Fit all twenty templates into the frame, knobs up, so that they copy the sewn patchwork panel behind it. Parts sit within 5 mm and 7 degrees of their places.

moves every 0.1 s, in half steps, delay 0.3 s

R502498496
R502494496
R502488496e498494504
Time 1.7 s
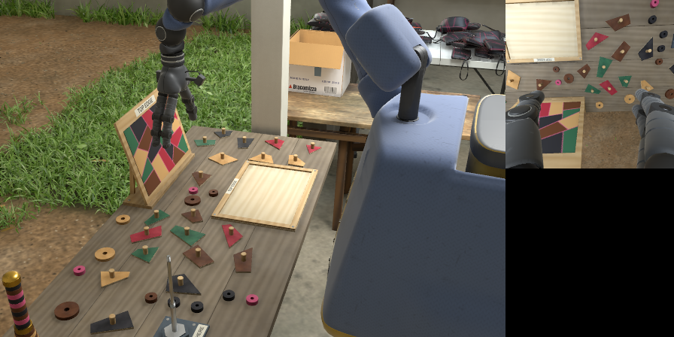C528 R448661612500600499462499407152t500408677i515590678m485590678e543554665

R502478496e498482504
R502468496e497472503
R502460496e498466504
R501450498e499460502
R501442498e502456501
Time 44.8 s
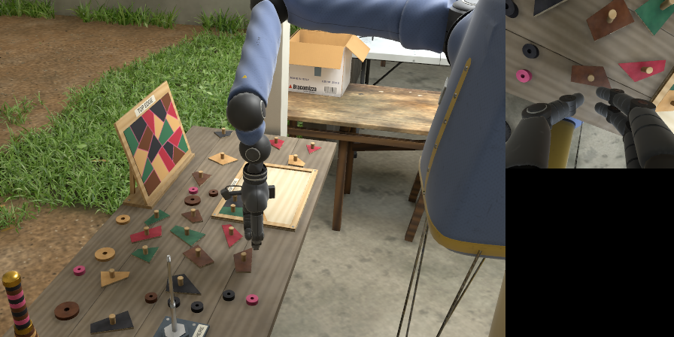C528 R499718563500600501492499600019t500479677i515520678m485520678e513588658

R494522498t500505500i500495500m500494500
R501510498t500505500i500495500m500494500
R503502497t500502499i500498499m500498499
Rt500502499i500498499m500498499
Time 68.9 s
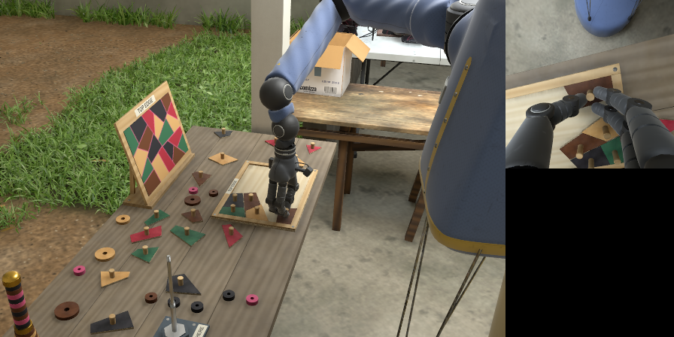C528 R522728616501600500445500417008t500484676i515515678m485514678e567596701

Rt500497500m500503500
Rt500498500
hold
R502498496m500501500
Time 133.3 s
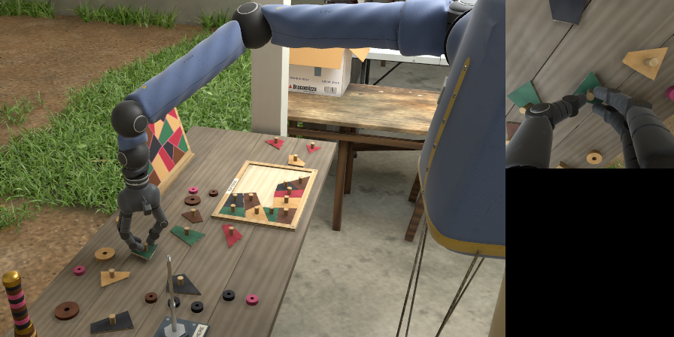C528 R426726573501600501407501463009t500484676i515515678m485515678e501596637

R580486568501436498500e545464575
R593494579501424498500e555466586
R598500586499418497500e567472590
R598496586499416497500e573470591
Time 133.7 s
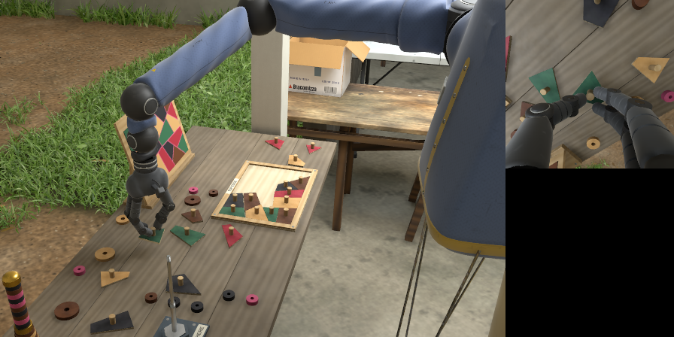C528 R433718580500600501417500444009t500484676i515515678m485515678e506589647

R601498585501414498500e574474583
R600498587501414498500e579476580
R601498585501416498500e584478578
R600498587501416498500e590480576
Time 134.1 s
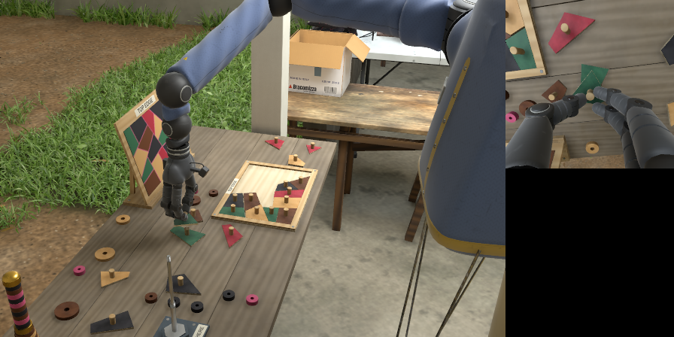C528 R453717597499600500461500408009t500484676i515515678m485515678e519582666

R600496587501416498500e592478571
R600498587502416496500e595480568
R599498584501416498500e604486567
R600498583501416498500i500499500e608492562
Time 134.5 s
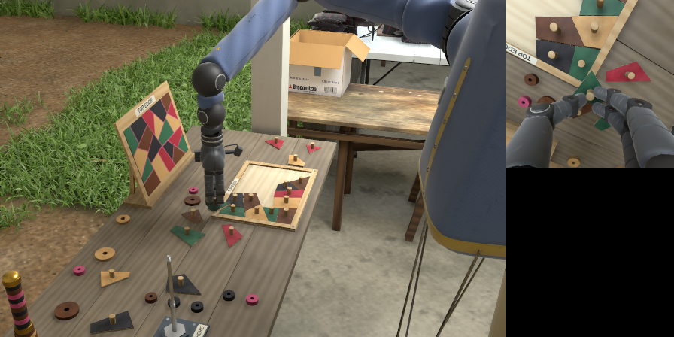C528 R473717616499600501522501402009t500484676i515515678m485515678e538576683

R597498584501418498500e613498557
R593498579501420498500e613502551
R592498577501422498500e618504549
R590496576501424498500e622504544
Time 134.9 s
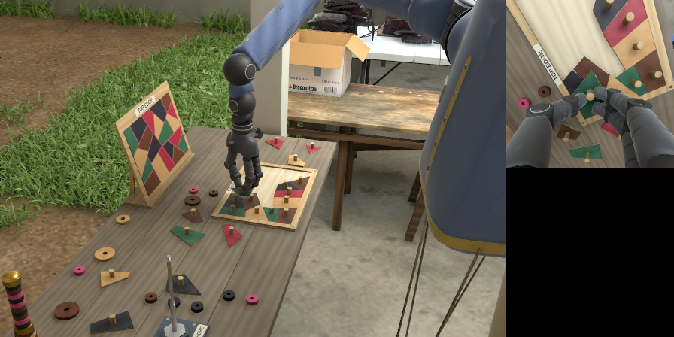C528 R494717634499600500574501433009t500484676i515515678m485515678e560572698

R588498575501424498500e623508538
R587500573501426498500
R585496572500426500500
R586498570500428500500
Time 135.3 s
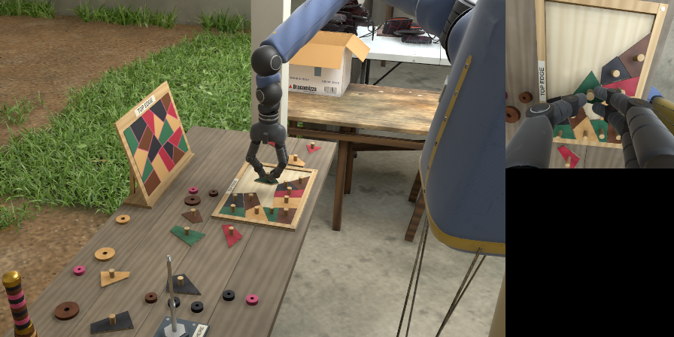C528 R513717651499600500599501483009t500484676i515516678m485515678e585572708

R577502564500434500500e629548512
R567510554503444499500
R544520535503460499500
R522526520501478498500
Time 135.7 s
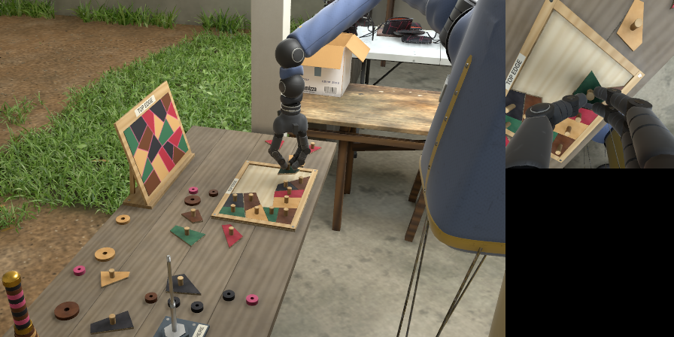C528 R531717667499600499594502535009t500484676i515516678m485515678e613578714

R510528506501490498500
R504520500
R503510497
Re515522500
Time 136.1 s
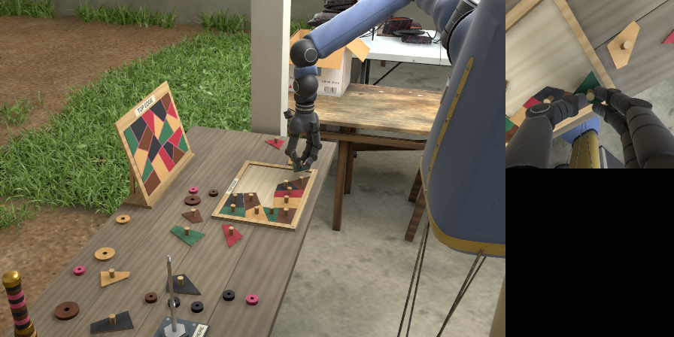C528 R541721676500600499579501562009t500484676i515516678m485515678e627584715

hold
hold
hold
hold
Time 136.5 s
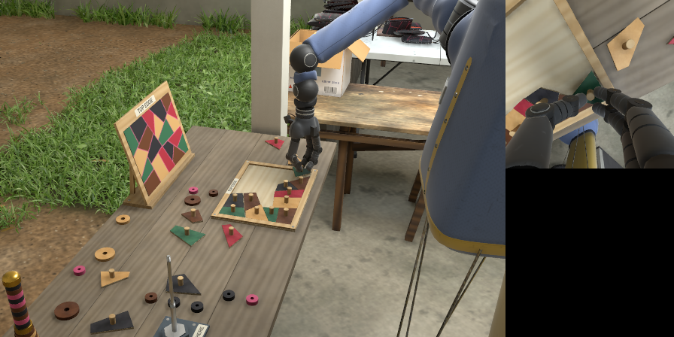C528 R541725676500600499578501563009t500484676i515516678m485515678e627585715

R499496497
hold
R501500498
R499504497
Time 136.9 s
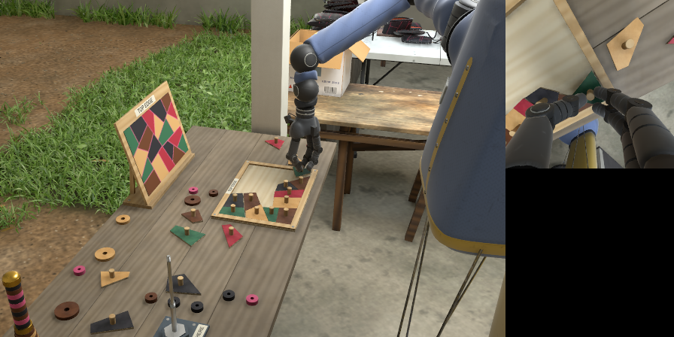C528 R542724676500600499578501563009t500484676i515516678m485515678e628587715

R499508497
R499510497
R503508497
R505504498
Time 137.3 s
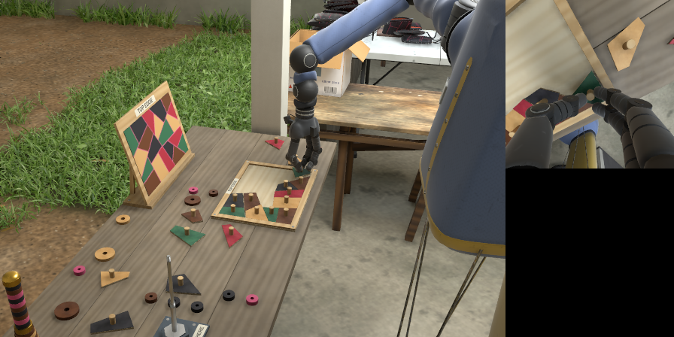C528 R541725676500600499578501563009t500484676i515516678m485515678e627587715

R507500499499502502500
R507500499
R506500500
hold
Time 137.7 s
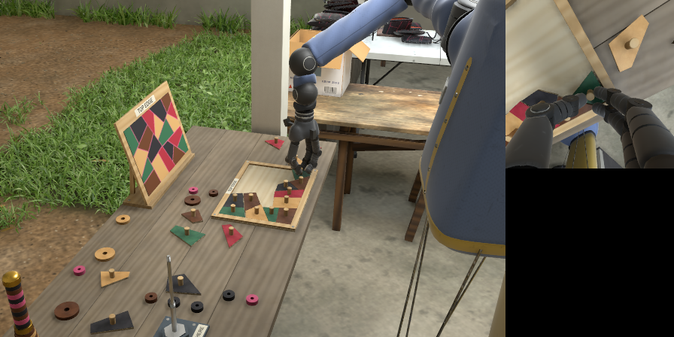C528 R541727676500600499578500563009t500484676i515516678m485515678e626587715

R501500498i500499500
R502500496t500499500i500501500
Rt500498500i500502500m500502500
Rt500497500i500503500m500504500
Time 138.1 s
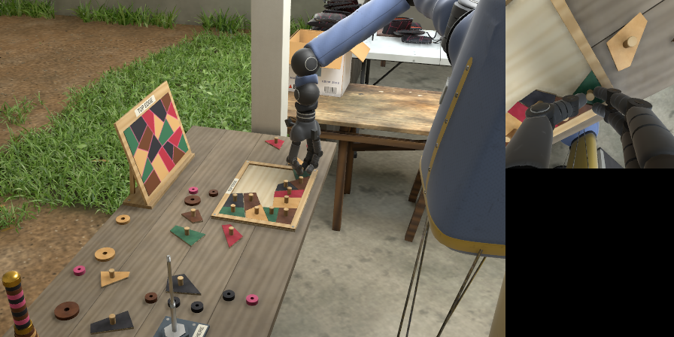C528 R542728677499600499578501562009t500484676i515515678m485515678e628587715

Rt500496500i500504500
hold
hold
Rm500501500
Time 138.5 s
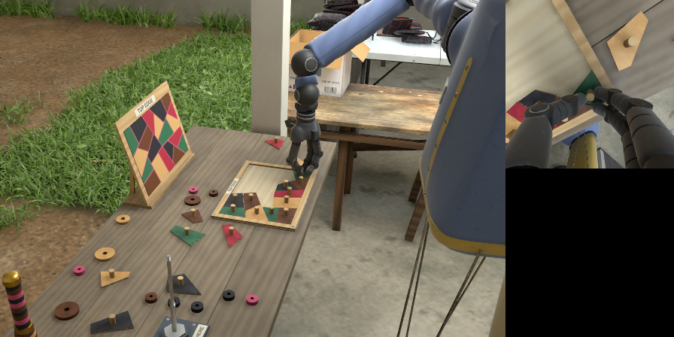C528 R542728677499600499578501562012t500482676i515517678m485517678e628588715

hold
R501498498
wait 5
R501496498
hold
hold
R501494498
R501486498
R502476496
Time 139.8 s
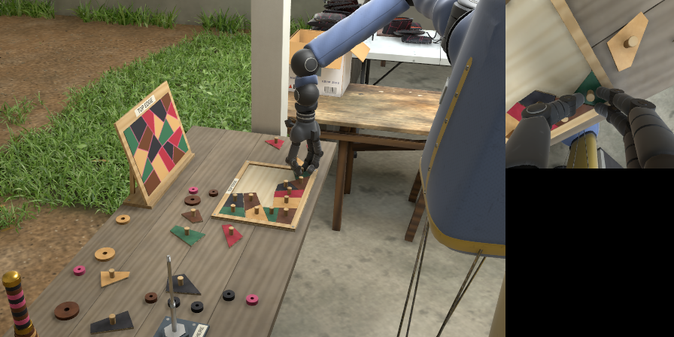C528 R542728677499600499578501562018t500479676i515520678m485520678e627588715

R502462496
R499454493
R489454478501504498500
R476462460501510498500
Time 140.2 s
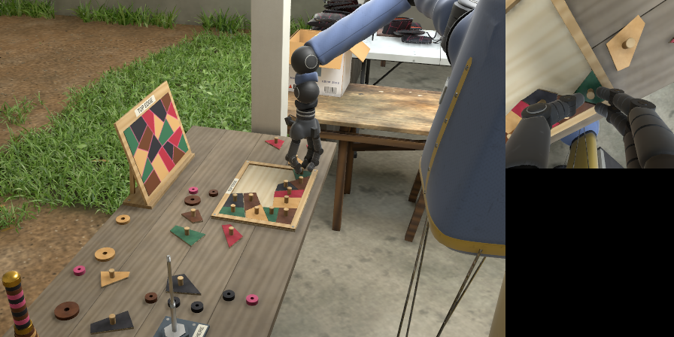C528 R542725677499600499578501562018t500479676i515520678m485520678e629587715

R458476433501518498500
R443490412500524500500
R434496397500528500500
R430496391500530500500
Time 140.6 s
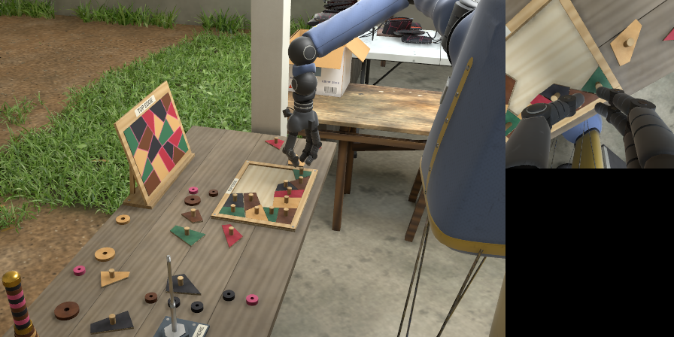C528 R538717671499600499581501558018t500479676i515520678m485520678e627586715

R428496386500530500500
R430496387500532500500
R428496386500532500500
R430496387500532500500
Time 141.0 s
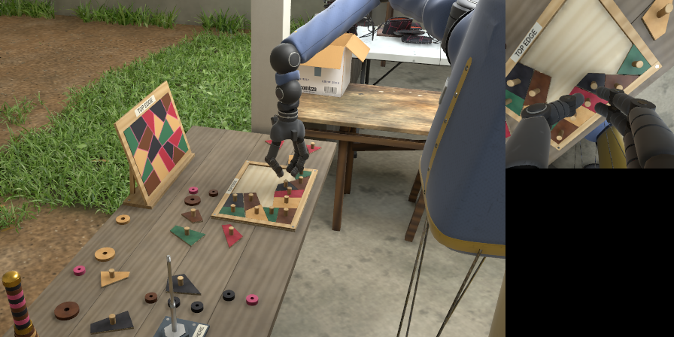C528 R524717650499600499592501540018t500479676i515520678m485520678e602584713

R427496388499530502500e370500448
R429496388499530502500
R427496388499530502500
R430498387500532500500
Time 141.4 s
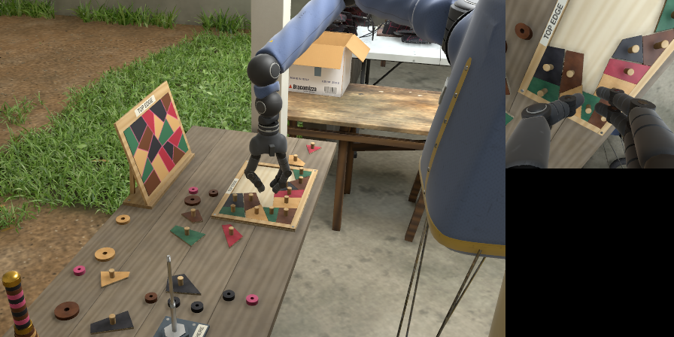C528 R509717627500600500598500518018t500479676i515520678m485520678e572585704

R429496388500530500500e390512422
R434496393499528502500
R442494409501524503500
R457498430501520503500e440508445
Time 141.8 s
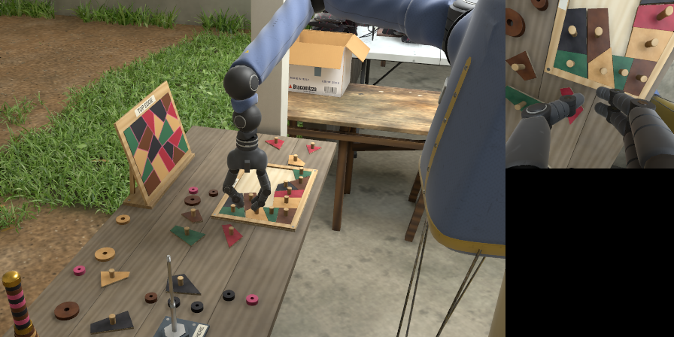C528 R494717603500600500600500496018t500479676i515520678m485520678e545586690

R475496457499512502500
R488496478499506502500
R497496492
hold
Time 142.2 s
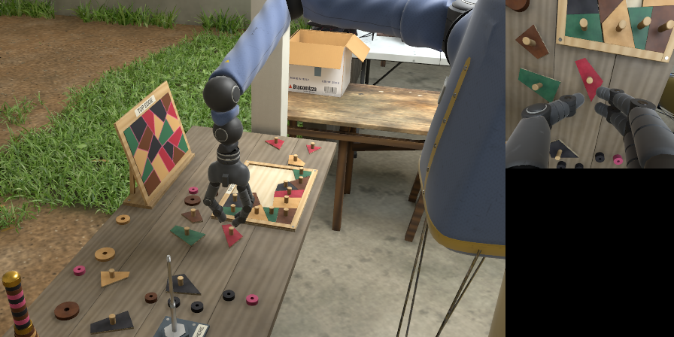C528 R482717586499600500598501479018t500479676i515520678m485520678e527587674

hold
hold
hold
hold
R503498497
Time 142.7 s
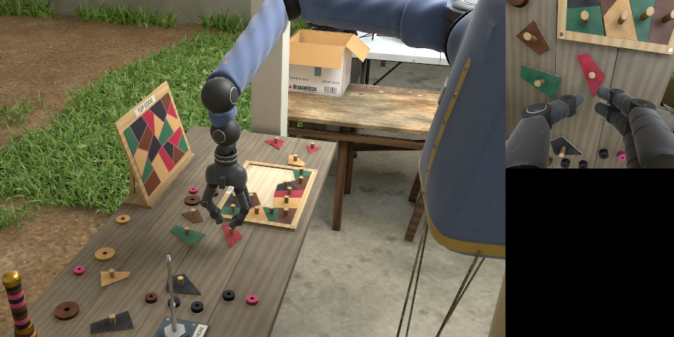C528 R481717584499600500598501478018t500479676i515520678m485520678e525588672

hold
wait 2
R504508506
R508520518
R510534528
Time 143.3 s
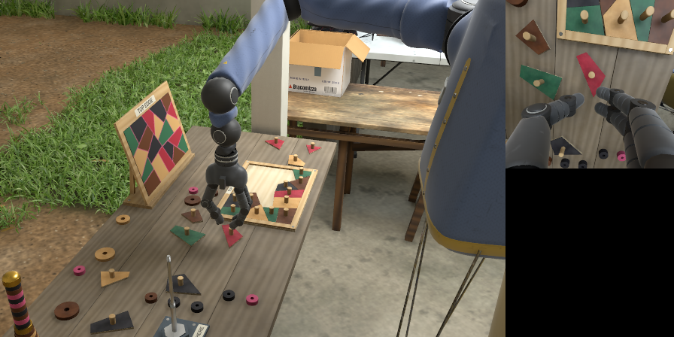C528 R481717584499600500598501478018t500479676i515520678m485520678e525588672

R509542530
R508542523
R505536513t500503500i500495500m500497500
R503524503500500500500t500504500m500496500
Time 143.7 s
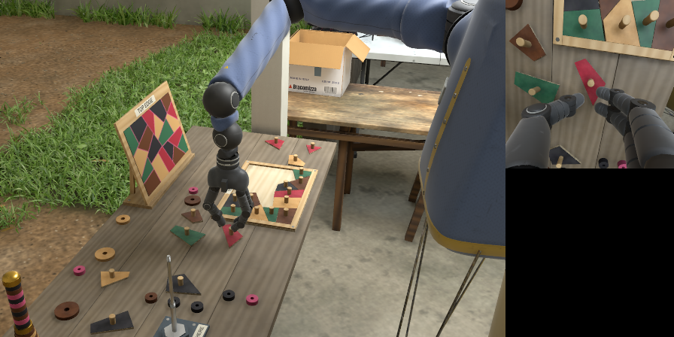C528 R483722589499600500598501478018t500479676i515520678m485520678e527590674

R501512498t500504500i500495500m500496500
Rt500504500i500497499m500496500
Rt500501500m500499500
hold
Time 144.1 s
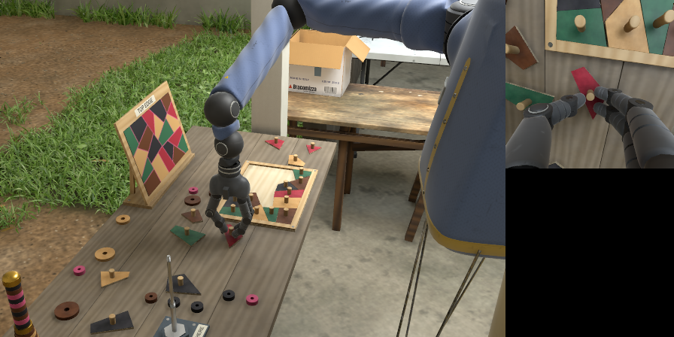C528 R483729592499600500598501478012t500482676i515516678m485517678e529595676

Rt500501500i500497500m500499500
Rm500499500
hold
Rt500502499
